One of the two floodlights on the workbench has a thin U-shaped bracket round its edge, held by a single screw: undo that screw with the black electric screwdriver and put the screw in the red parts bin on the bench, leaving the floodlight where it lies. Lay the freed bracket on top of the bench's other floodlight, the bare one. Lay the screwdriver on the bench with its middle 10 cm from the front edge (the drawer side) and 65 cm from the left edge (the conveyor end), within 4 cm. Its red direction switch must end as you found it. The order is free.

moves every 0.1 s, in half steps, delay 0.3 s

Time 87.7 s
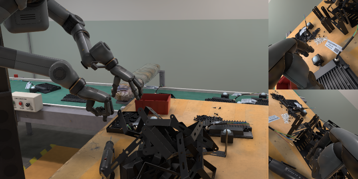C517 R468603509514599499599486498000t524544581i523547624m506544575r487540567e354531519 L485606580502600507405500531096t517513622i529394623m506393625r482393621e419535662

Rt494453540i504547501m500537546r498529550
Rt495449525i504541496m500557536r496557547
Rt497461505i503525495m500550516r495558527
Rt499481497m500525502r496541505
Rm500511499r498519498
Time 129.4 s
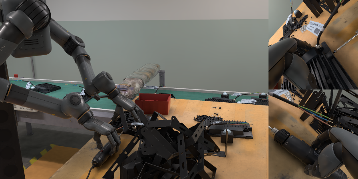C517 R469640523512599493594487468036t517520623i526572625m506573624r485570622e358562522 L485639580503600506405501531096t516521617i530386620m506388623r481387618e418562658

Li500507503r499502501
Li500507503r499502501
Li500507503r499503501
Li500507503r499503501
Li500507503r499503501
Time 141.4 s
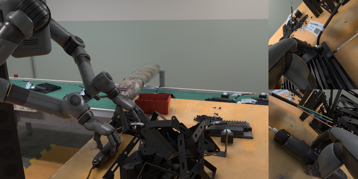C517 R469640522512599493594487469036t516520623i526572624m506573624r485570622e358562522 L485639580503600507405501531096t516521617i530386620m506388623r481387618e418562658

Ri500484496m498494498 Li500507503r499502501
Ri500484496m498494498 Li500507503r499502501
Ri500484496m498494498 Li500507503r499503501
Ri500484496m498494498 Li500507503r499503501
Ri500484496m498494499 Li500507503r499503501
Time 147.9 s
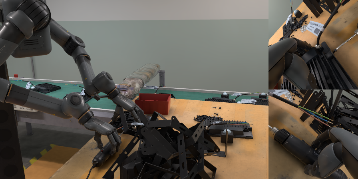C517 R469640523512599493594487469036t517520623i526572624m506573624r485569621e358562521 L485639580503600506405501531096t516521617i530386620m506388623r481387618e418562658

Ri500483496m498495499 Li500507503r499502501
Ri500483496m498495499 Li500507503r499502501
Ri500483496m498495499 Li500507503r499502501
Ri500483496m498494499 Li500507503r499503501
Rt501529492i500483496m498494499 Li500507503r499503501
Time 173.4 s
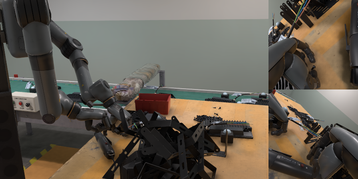C517 R466624525534594505593466514000t523544581i523547624m506544575r487540567e427506484 L479646565500600500412500548008t518471608i525437609m506456575r487460567e416563649

L502504502
L502506504
hold
L504506504
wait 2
Lt500498500i500503500
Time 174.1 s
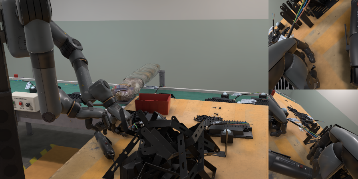C517 R466622525534594505593466514000t523544581i523547624m506544575r487540567e427506484 L479646565501600500412501548007t517470607i525437609m506456575r487460567e416563649

Lt500496500i499505500
L502506504
Lt500497500i499505500
Lt500498500i499505500
Lt500498500
Lt500497500i499505500
Lt500496500
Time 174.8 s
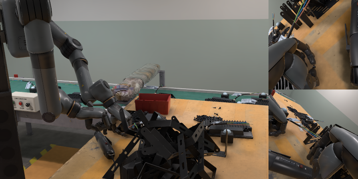C517 R466622525534594505593466514000t523544581i523547624m506544575r487540567e427506484 L479646565501600500412501548001t517467607i525442609m506456575r487460567e416563649

Lt500501500i500500501
Lt501499500i500501499m500500499r500500499
Lt501498499i500502498m500500497r500500497
hold
Lt501496499i500503499m500500497r500500497
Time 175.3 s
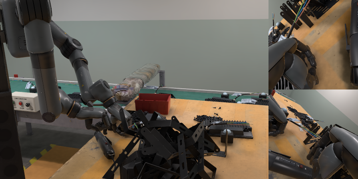C517 R466622525534594505593466514000t523544581i523547624m506544575r487540567e427506484 L479646565501600499412501548000t517464607i524448609m506456575r487460567e416563649

Lm500500497r500500497
Lm500500497r500500497
Lm500500497r500500497
Lm500500497r500500497
hold
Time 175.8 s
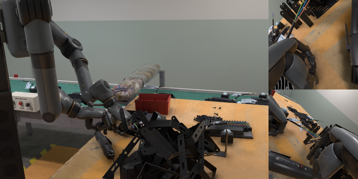C517 R466622525534594505593466514000t523544581i523547624m506544575r487540567e427506484 L479646565500600499412500548000t517464607i524448608m506456571r487460563e416563649

L502496502m500500497r500499498
L500488502
L500480500r500498499
L500474500t500499500i500502499m500500501r500499501
L498456500m500500502r500500502
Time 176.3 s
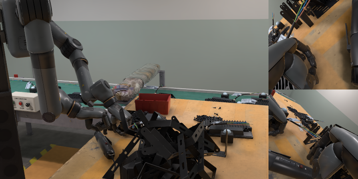C517 R466623525534594505593466514000t523544581i523547624m506544575r487540567e427506484 L479646565500600499412500548000t517463607i524449608m506456567r487459559e416563649

L500442500e522478526
L500460502m500500502r500501502
hold
hold
L500500498
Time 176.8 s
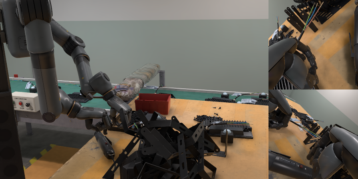C517 R466623525534594505593466514000t523544581i523547624m506544575r487540567e427506484 L479636565500600499412500548000t517463607i524449609m506456567r487458560e419560654

L500494502500500498500
L500472522494498488500
R500500502 L502448544486496476500
L506440556482494470500
L510444562484494470500
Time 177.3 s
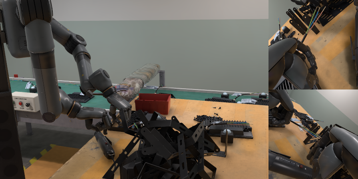C517 R466623525534594505593466514000t523544581i523547624m506544575r487540567e427506484 L479634565500600499412501548000t517463607i524449609m506456568r487459561e420559655

L526458570486494472500t500498499i500502499
L544472576488492476500t500497499e468506562
L554482582490490478500i500503499m500500499r500500499e470504552
L558486586492488482500m500500498r500499498e470504544
L560494588494488490500t501497499i500504498e482496536
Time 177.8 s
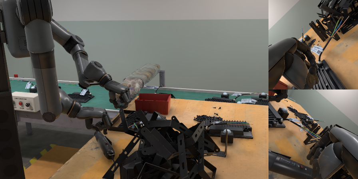C517 R466622525534594505593466514000t523544581i523547624m506544575r487540567e427506484 L483619580526596488414529542000t517463607i524449608m506456568r487459561e413563676

L562496586498490500500i500503498m500500498
L566502584504490512500m500500499
L568506582508488522500i500502499m500500501e544442516
L570510580508488528500t500498500r500501501e554428508
L570510584510488530500m500500502e556422496
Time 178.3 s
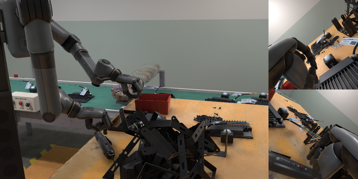C517 R466623525534594505593466514000t523544581i523547624m506544575r487540567e427506484 L499616603538591486414541531000t517463607i524449609m506456566r487458559e408561687

L568508584510490530500i500503498e556422484
L562506576510490528500t501497499i500504498e552430472
L540502546506492516500m500500499r500499499e532456478
Lt501496498i500504497m500500498e512484490
Li500504497
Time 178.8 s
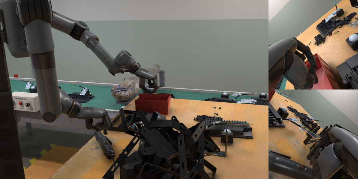C517 R466623525534594505593466514000t523544581i523547624m506544575r487540567e427506484 L515618624518598494405519525000t517462607i524449609m506456568r487459560e421543688

L498500502t501497499i500503498
Lt501498499m500500501r500500501
Rt500500508i501509503m500500504 Lr500501501
Rt498492527i502527505m500502520 Lm500500502
Rt495468541i504546502m500523541 Lr500501501
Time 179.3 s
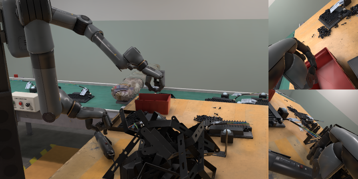C517 R466623525534594505593466514000t523544581i523547624m506544575r487540567e427506484 L522619632509600498403509521000t516462607i524450609m506456566r487458559e425538685

Rt494450533i504545498m500555543
Rt496452515m500553528
Rt498473501i502519495m500540508
Rt500488498i501512497m500518500
Rt500495499
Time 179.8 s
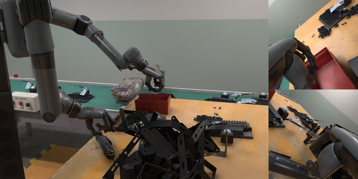C517 R466623525534594505593466514022t520528616i526579629m506554607r487540567e427506484 L522619632509600498403509521000t516462607i524450609m506456568r487459560e425538685

hold
hold
R502484540506510498500t500501500i500496501m500498500 L494516494500500504500
R502466582512520498500t500506502i499489502m500493500 L490538488502500508500
R504460598514524498500t500511501i498484501m500488500 L490556490
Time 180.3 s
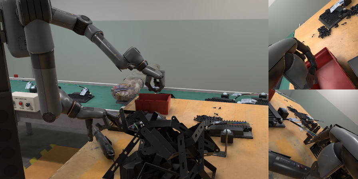C517 R466623525534594505593466514096t517488622i529606623m506607625r487540567e427506484 L522619632509600498403509521000t516462607i524450609m506456568r487459561e425538685

R504464600514522496500t500515501m500488500 L496566496
R506474600514520498500t500513500i499490499m500488500 L498574500
R508486600514516500500t500511500i499489500m500488500 L500572498
R510498602512512502500t500512500i499488500m500488500 L500558498
R510506604512510502500t500513500i499488500m500488500e472630534 L500540500t501498500
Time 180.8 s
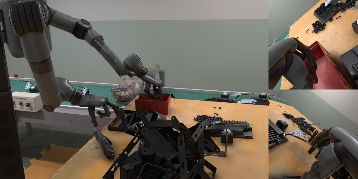C517 R467615544537593508593464496078t517499624i528590625m506596625r487540567e420515482 L520630630505600499402505521000t516462607i524450609m506456568r487459561e425544679

R512508604512508504500t500511500i499488500m500488500e488624548 L500520502t500499500i500501500
R512510606512508504500t500509500i499488500m500488500e496618560 L500506502500500500500t500501500i500499500
R512510606512508506500t500509500i500495500m500488500 L500500500t500502500i500498500
R512510602510508506500t500509500i500496500m500495500 Lt500503500i500498500
R510514594510506504500t500503500i500498500m500496500 Lt500503500i500497500
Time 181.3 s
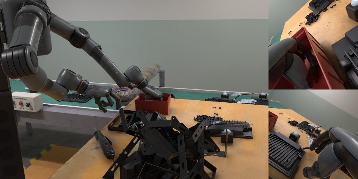C517 R470614572536592514592467480042t517517624i526573625m506577625r487540567e410548488 L520644630505600499402505521000t516462607i524450609m506456568r487459561e423553669

R508518582510506504500t500504500m500498500e512562572 Lt501508500i501490500m500500503r500500503
R506530554t500503499i500498499m500497499r500500499 Lt501506500m500500505r500501504
R502544526t499502500i500499500m500499500 L500496500t501503500m500500505r500501505
R500552506502500500500 L500468500m500500504r500500503
R500550500 L500436500e514456550
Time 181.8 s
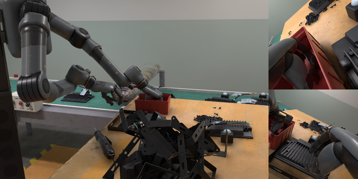C517 R472618598533592521592473471023t517526624i525566625m506566625r487540567e411573509 L520644630505600499402505521000t516466607i525445609m506456569r487459561e423553669

R498530498r500500501 L500420502r500500501
Rt500501500 L498420502
R500500500 L500418500
L500424500
L500454500
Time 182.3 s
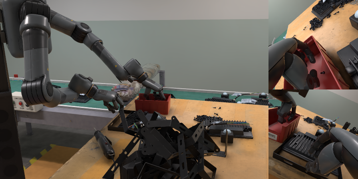C517 R473630602533592522592474469020t516528624i525565625m506565625r487540566e411576514 L520633630505600499402505521006t517470607i525438609m506456575r487460566e425545678

L500486500
hold
L500500500
R498504498t500501500 L496496504
R496522494i500499500m500498500 L480472522498496492500e478492546
